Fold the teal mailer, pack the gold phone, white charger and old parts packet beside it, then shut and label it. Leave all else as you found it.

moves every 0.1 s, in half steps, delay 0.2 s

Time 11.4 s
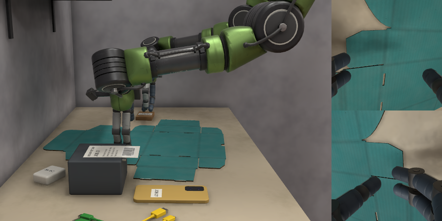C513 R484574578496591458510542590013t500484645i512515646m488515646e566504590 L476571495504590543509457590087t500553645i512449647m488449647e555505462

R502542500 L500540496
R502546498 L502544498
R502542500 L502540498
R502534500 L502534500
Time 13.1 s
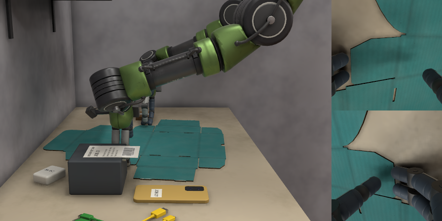C513 R484586576496591458510542590013t500484645i512514647m488514647e559499592 L475582496504591541509459591089t500553645i512447646m488447646e550502462

R504484494 L504486506i500501501m500501501
R504480496i500501500m500499500 L504480504i500502501m500502501
R502474494i500499499m500498499 L506474504i500503500m500503500
R502470494i500498499 L506470506
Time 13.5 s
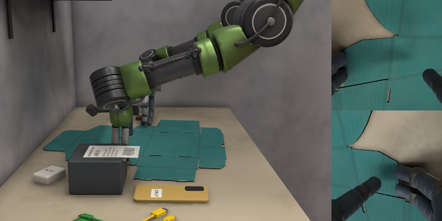C513 R483584575496591458510542590015t500484645i512517648m488517647e560501591 L475581497504591542510458590090t500553645i512446647m488446647e550503463

R502466490i500498499 L504466510
R500460484 L504460514t500497500i500503500m500503500
R499456476 L503458520t500496500m500502500
R499454466 L505456528t500490500i500507500m500507500
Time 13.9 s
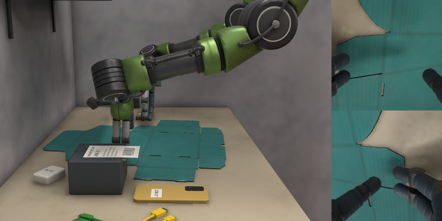C513 R483580574496591458510542590014t500484645i512516647m488515647e563503590 L475576499504591542510458590088t500553645i512448646m488448647e553504463

R497454456498500502500 L507456536502500500500t500499500i500501500m500501500
R498456446494500502500 L509458546506500498500t500491500i500507500m500507500
R496466434490500502500 L508468556510500498500t500499500i500503500m500503500
R494478426484500502500 L510478564516500498500t500494500i500504500m500504500
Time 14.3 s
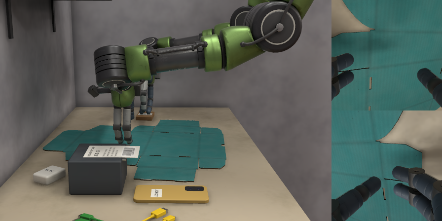C513 R483573568496590458509543590013t500484645i512515647m488515646e567505587 L476569503504590542510457590077t500547645i512453647m488452647e556505465

R492498422482500501500 L510498570518500499500t500486498i500511499m500511499
R492516422480500501500 L510516568520500499500t500496500i500505500m500505500
R494534430480500503500 L508534560520500499500i500501500m500501500
R496548440482500503500 L506548550518500499500t500497500i500504500m500504500
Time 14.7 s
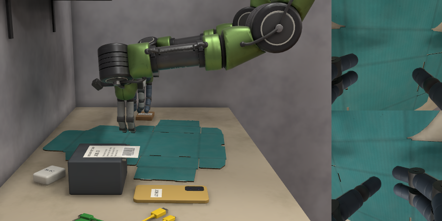C513 R482570557495587451509550586013t500484645i512515647m488515646e568506584 L477566514505587549509450586060t500537645i512460646m488460646e557506467

R497554456486500502500 L507556536514500498500t500499500i500503500m500503500
R499554468 L505556522t500495500
R501540482 L504546510t500499500i500503500m500503500
R502528490 L502532502t500495500i500504500m500504500
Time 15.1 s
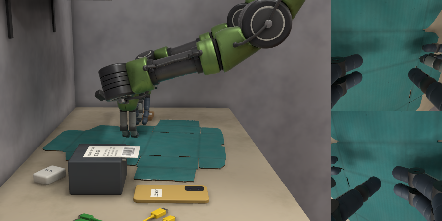C513 R480577547494582443508558581013t500484645i512515647m488515646e563503583 L478574522506582557509442581055t500535645i512464646m488463646e553504469

R504514494 L502518500t500487498i500510499m500510499
Lt500498500i500502500m500502500
Lt500504500
Lt500508501
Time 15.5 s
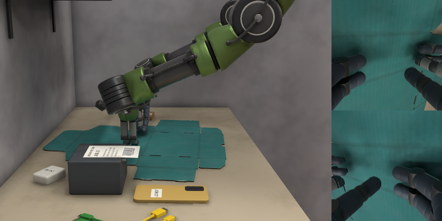C513 R480582545495581442509558581013t500484645i512515647m488515646e557500583 L478579522506581558509442581041t500527644i512470646m488469646e548501470

hold
hold
hold
hold
L504496500
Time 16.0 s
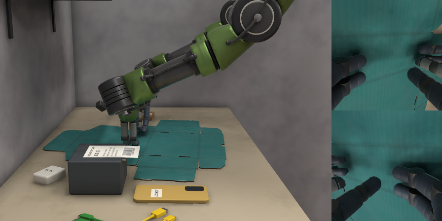C513 R480582545494581442509558581013t500484645i512515647m488515646e557500583 L478580522506581558509442581050t500534645i512468646m488467646e547501470

R504496500
hold
hold
hold
R516486510 L514488484t500496500i500504500m500504500
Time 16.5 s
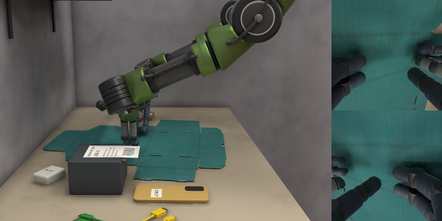C513 R480582545494581442508558581013t500484645i512515647m488515646e557500583 L478580522506581558509442581050t500534645i512468646m488467646e548501470

R531474521500498500500 L529476467500502500500t500488500i500512500m500512500
R557468534502496500500 L552472446496502500500
R579468542504496500500 L570472432494504500500t500488500i500511500m500512500
R599474549506498498500 L588480421492502500500t500498500i500501500m500501500
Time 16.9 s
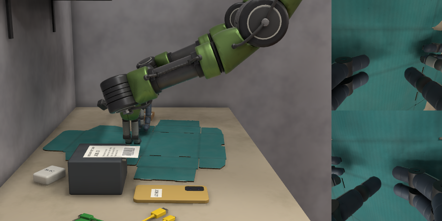C513 R483580547495581442508558581013t500484645i512515647m488515646e561502583 L480578520506581558509442581037t500528645i512474646m488473647e551503469

R612480553508498498500 L601486413490502500500t500493498i500505499m500505499
R624486556510500498500 L609494409488500502500t500497500i500503500m500503500
R630494556514500498500 L613500409488500502500t500496500i500504500m500505500
R634498554514500498500 L615506409488500502500t500498501i500504500m500504500
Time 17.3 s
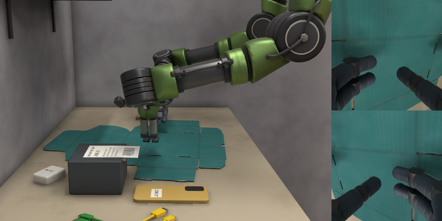C513 R498576555496583445507555583013t500484645i512515647m488515646e579510582 L494575507507584554510446583022t500519645i512480646m488480646e568510465

R634502552514500498500 L615508409486498502500t500495499i500504499m500504499
R629508550514500498500 L611512415486498502500t500486494i500511496m500511496
R619512546514502498500 L604516421486498502500t500498500i500501500m500502500
R601516539512502498500 L590522435488498500500t500494498i500505499m500505499
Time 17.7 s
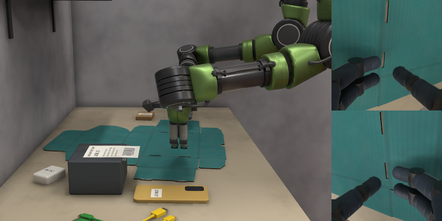C513 R519576564496587451508549587013t500484645i512515647m488515646e599514579 L512576492505588548510452587013t500515645i512485646m488485646e587514464

R579518530510502498500 L572522448t500507503i500496502m500495502
R551516520 L545518467494500500500i500497502
hold
R512504504 Lt500503501m500498501
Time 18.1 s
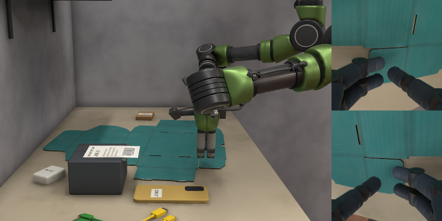C513 R535579571495590457509543590013t500484645i512515647m488515646e613515574 L526579482504590543509457590006t500511644i512488645m488488645e600515467

hold
hold
hold
R504516500 L504516498
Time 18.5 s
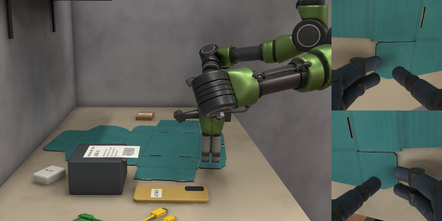C513 R537580572496591458509542590013t500484645i512515647m488515646e614515572 L527580480504591542509458590013t500516645i512486647m488485647e602515468

R504532498 L506532498
R502536500 L504536498
R502530498 L504530500
R500518494 L502518504
R502508490 L504508510
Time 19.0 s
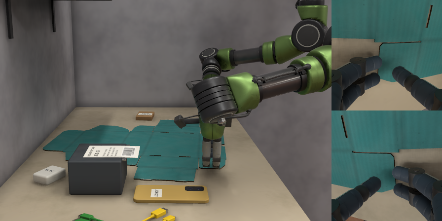C513 R537584572496591458509542590013t500484645i512515647m488515646e614515573 L528584480504591542509458590013t500516645i512486647m488485647e601515468

R500502486 L504502514
R500500484 L504500516
R500494488 L504494512
R500490490m500499500 L504490510
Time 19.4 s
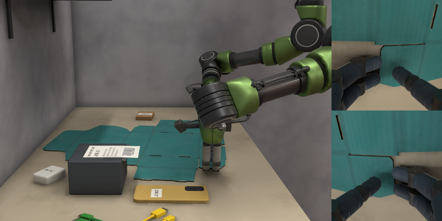C513 R537586570496591458509542590013t500484645i512515646m488515646e614515573 L528586481504591542509458590013t500516645i512486647m488486646e601515467

R502486492i500498500 L504486508
R502484496i500497499 L502484506m500503499
R502484502i500495499m500495499 L504484510
R502486510m500494499 L503484518i500505498m500505498
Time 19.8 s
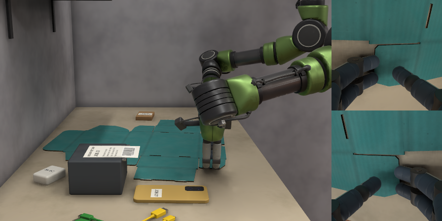C513 R537585569496591458509542590016t500484645i512518648m488518647e614515573 L528585483504591541509458590016t500516645i512482648m488482648e602515468

R501488518i500494498 L503486526i500506498m500506499
R501488524i500493498m500493498 L501488534m500507498
R501486528 L501486540i500507497
R501484526i500492497m500492497 L503484542i500508497m500508497
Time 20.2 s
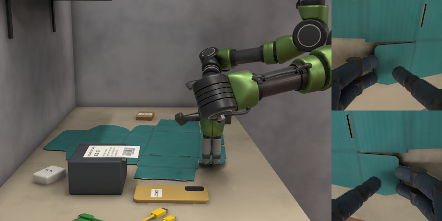C513 R537582571496591458509542590016t500484645i512518648m488518648e614515573 L528582484504591541509458590017t500516645i512482648m488482647e604515468

R501476518 L505476540
R500470504i500492497m500492497 L505470538i500508497m500509497
R500462486i500492498m500492498 L507462540i500509498
R499458470m500492498 L507458544i500509498m500509498
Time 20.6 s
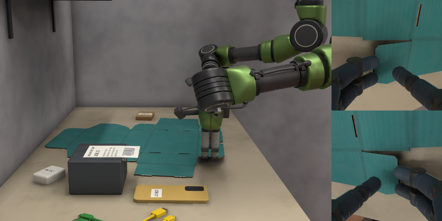C513 R536580575496591459509542590015t500484645i512516647m488516647e613515573 L528580490504591541509459591016t500516645i512483647m488483647e605514468

R499458454496498500500 L508458552506500500500i500509498m500509498
R498462440492500502500 L510464564510500498500m500509498
R496472428488500502500 L510474574514500498500
R494484422484500502500i500500501m500500501 L512486580516500496500i500500501m500501501
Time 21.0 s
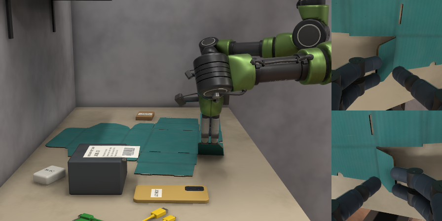C513 R536573572496591459509541591010t500484645i512512645m488512645e615514572 L528573495504591541509459591011t500516645i512488645m488487645e608514467

R494500418480500501500i500503501m500503501 L512500582520500497500i500497502m500497502
R494518418478500501500i500505502m500505502 L512516580520500499500i500495502m500495502
R496536426478500501500i500507502m500506502 L510536570522500499500i500494502m500494502
R496552438480500501500i500508503m500508503 L508550560520498499500i500493502m500493502
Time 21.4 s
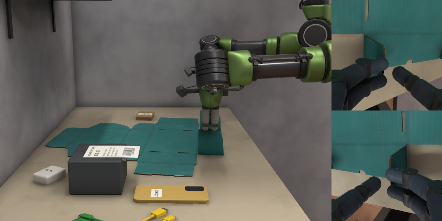C513 R535569561495588453509548587005t500484645i512507644m488507644e618514572 L529569508505588548509452587006t500516645i512493644m488493644e610514466

R497558454486500502500i500509503m500509503 L507556544516498498500i500492503m500492503
R499556470490500502500i500506502m500505502 L505554532i500496501m500494502
R501544482m500502500 L503544518m500495502
R502530490i500504501 L504530510
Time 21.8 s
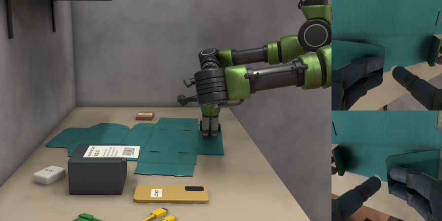C513 R534576550495582443508557582012t500484645i512513646m488513646e617514573 L530576518506582557508443582011t500516645i512487646m488487646e608514465

R502516494i500503501 L502516504
Ri500502501 Lm500498500
hold
Rm500499500 Lm500499500
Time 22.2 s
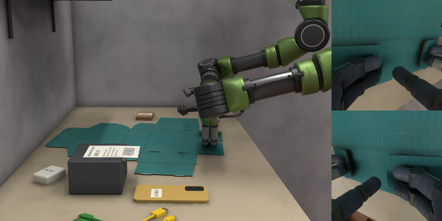C513 R534582548494581441508559581014t500484645i512516647m488515646e615515574 L531582521506581558508441581014t500516645i512485647m488484648e606514465

Ri500501500 Lm500499500
Ri500499500
Lm500500499
hold
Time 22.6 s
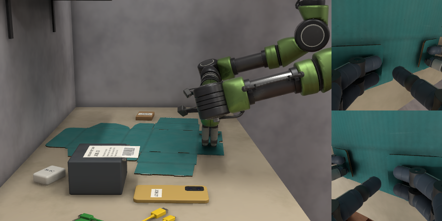C513 R534582548494581442508559581014t500484645i512517647m488514646e615515574 L531582521506581558508441581014t500516645i512485647m488484647e605514465

hold
R500500498
Ri500499499 Lm500501500
hold
R502500500
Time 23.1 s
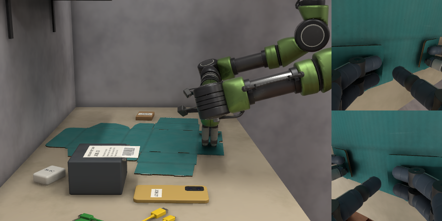C513 R534582548494581442508559581013t500484645i512515647m488514646e615515574 L531582521506581558508441581014t500516645i512485647m488484646e606514465

hold
hold
R500482502m500501500 L498482494
R500464506502500500500 L496464486
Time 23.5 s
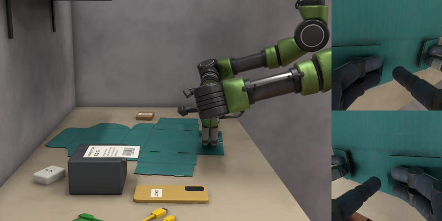C513 R533582548494581442508559581012t500484645i512514646m488514646e615515574 L531582521506581558508441581013t500516645i512485646m488485646e606514465

R499448518506500500500 L495448474494500500500
R503442528510500498500 L497442466490500502500
R505444544514500498500 L497442454486500502500
R506450554516500498500 L496450444484500502500
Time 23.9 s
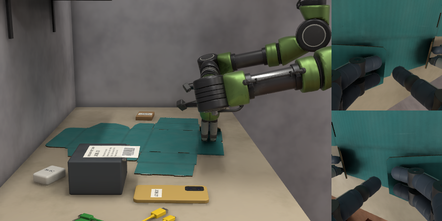C513 R533577549494582443508557582013t500484645i512514646m488515646e616514574 L530577518506582557508442581013t500516645i512485646m488485646e607514465

R508464562516500498500 L496466438484500502500
R508476564516500498500 L494476436484500502500
R508478556512500498500 L496478444
R503474546 L493474454
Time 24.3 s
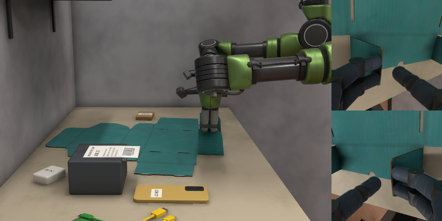C513 R534570558495586450508550586013t500484645i512514646m488515646e618514572 L529570509505586550508449586013t500516645i512485646m488485646e610514466

R487474540 L479474465
R465480537 L459480471498502500500
R441492538 L435492476
R421504540 L415504479
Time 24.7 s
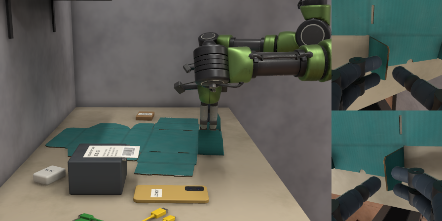C513 R533566566495588453509547588013t500484645i512514646m488515646e616514572 L527566502504588547508453588013t500516645i512485646m488485646e609514467

R405516543502498500500 L399516481498500500500
R395524543 L388524485496500500500
R387528543 L380528484
R385532541504500500500 L378532486496500500500
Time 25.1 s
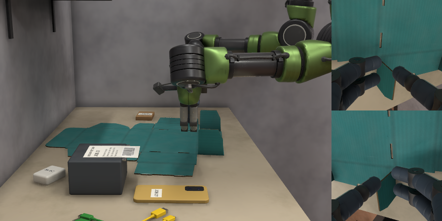C513 R520567572496589454508547588013t500484645i512514646m488515646e604515577 L513567499505588547509453588013t500516645i512485646m488485646e596515466

R385534537 L380534488
R387536535506500500500 L384536488496500502500
R395534531 L392536489496500502500
R407532527506502500500 L402534489494500502500
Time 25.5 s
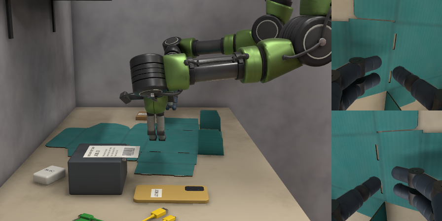C513 R502573579496589455508545589013t500484645i512514646m488515646e585512586 L493573496506589545509455589013t500516645i512485646m488485646e576512464

R425530522 L420530490
R441526516504502500500 L438524488496498502500
R464516511504502502500 L462516491
hold
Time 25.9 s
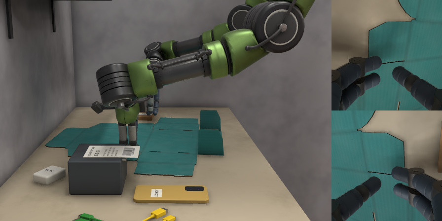C513 R487579583497590457509543590013t500484645i512514646m488515646e567504593 L478578495505590543509457590013t500516645i512485646m488485646e556505462

hold
hold
hold
hold
